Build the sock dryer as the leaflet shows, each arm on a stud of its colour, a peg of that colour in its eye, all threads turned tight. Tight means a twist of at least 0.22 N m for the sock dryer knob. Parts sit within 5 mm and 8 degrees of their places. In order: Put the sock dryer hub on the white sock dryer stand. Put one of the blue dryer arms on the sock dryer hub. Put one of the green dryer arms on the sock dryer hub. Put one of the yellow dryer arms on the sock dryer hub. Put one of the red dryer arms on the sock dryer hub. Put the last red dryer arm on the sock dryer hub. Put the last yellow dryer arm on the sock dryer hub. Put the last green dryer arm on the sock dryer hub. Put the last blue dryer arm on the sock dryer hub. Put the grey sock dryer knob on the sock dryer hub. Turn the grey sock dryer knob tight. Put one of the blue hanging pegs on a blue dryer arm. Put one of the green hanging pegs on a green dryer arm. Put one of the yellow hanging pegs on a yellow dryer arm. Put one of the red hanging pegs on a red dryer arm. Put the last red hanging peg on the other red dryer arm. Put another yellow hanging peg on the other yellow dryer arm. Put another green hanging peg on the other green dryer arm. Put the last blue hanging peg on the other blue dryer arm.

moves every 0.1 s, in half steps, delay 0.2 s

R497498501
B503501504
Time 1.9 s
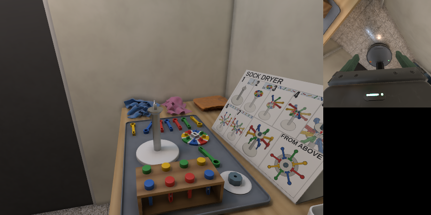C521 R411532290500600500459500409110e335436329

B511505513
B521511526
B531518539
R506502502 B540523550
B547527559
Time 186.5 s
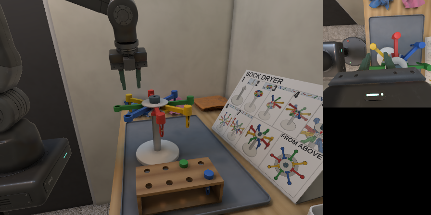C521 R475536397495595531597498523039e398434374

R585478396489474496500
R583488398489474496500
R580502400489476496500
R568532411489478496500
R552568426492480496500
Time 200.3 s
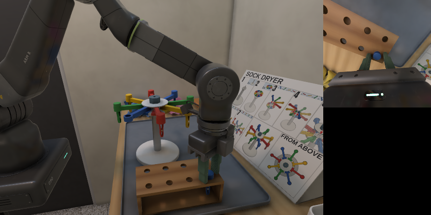C521 R527580337500600500578500563026e457465361

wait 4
R496496501
hold
hold
hold
R498486501
R498470501
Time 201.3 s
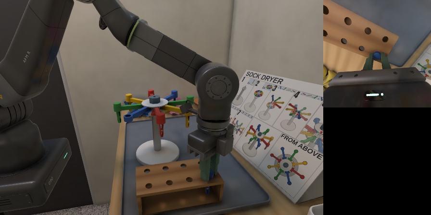C521 R527579337500600500578500563022e457464361

R497446502
R497426502
R497408502
R493400508
R485390516
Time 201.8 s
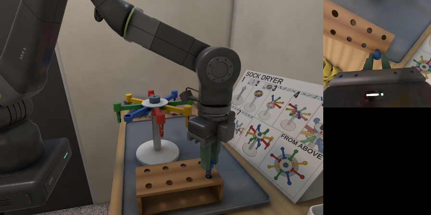C521 R527569337500600500578500563022e452460362

R476382525
R461382534
R444390539
R424410545
R404432549
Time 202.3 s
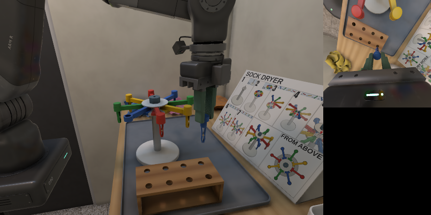C521 R522540342500600500578500563022e437449365

R390458550
R383480548
R384498545
R387506542
R406510535
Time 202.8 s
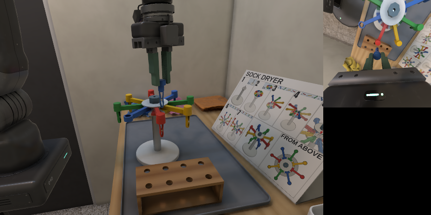C521 R496524355501600500577500563022e409436370

R430514527
R461520514
R484524505
hold
R500506500
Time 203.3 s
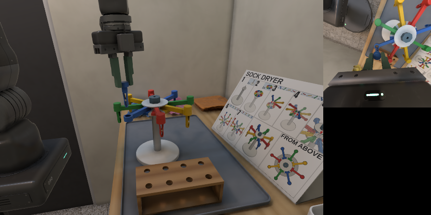C521 R475527363500600500577500563022e390433370

hold
hold
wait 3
R502500499
hold
hold
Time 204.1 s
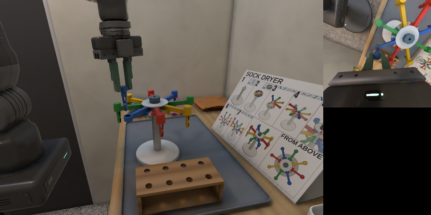C521 R474529363500600500578500563022e390433370

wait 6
R502506499
R505516496
R505524496
R502528499
R499536498
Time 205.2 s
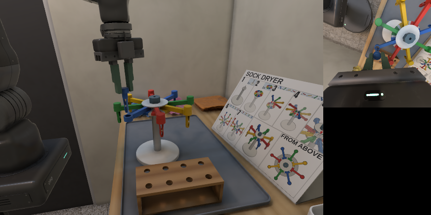C521 R475531363500600500578500563022e392433370

R499542498
R500540500
R498534501
R498528501
R498524501
